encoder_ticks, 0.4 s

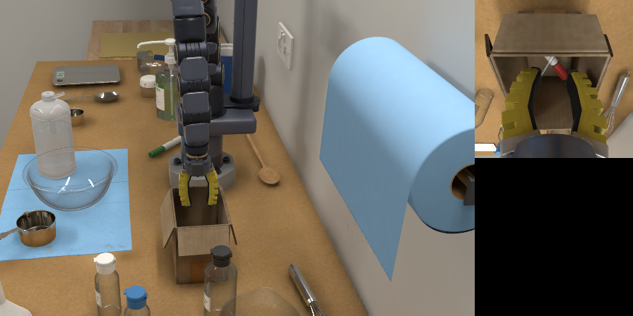R joints 9 8 3 36 -17 3 9, 290 -37 129, 7 4 -100, 8 100 4, 29. Camera 1265 -137 748, -87 15 -48, 16 99 3
2155,2143,2085,2453,1851,2085,2154,29

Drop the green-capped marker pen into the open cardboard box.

2172,2138,2133,2422,1849,2174,2138,32
